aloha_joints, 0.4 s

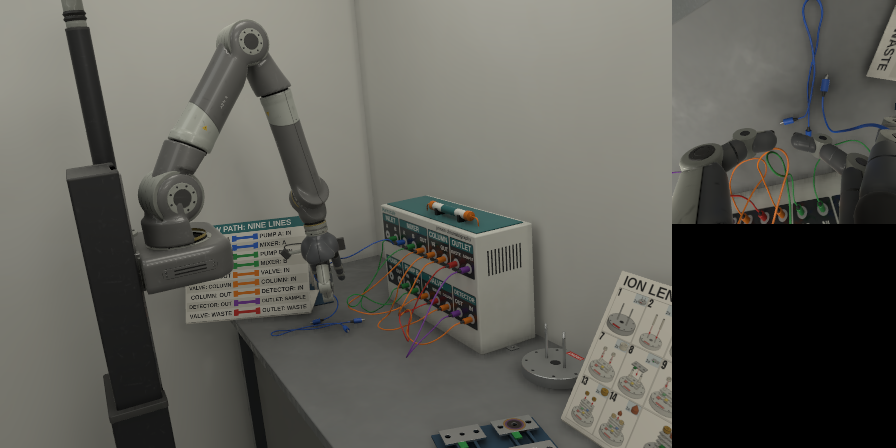R joints -14 31 -7 138 -8 9 -53, 420 26 106, 6 -7 -100, 42 91 -3, 16, tips 0 -21 158, 30 125 156, 0 19 160, -30 125 157. Torso joints 961. Base. Camera -117 -1414 689, 36 90 -25, 91 -39 -11
[-0.241, 0.537, -0.119, 2.416, -0.148, 0.159, -0.932, 0.11, 0.000, -0.021, 0.158, 0.030, 0.125, 0.156, 0.000, 0.019, 0.160, -0.030, 0.125, 0.157, 0.961, 0.000, 0.000, 0.000]

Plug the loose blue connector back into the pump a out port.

[-0.579, 0.538, -0.334, 2.330, -0.342, 0.485, -0.786, 0.11, 0.000, -0.021, 0.158, 0.030, 0.132, 0.148, 0.000, 0.019, 0.160, -0.030, 0.125, 0.157, 0.961, 0.000, 0.000, 0.000]
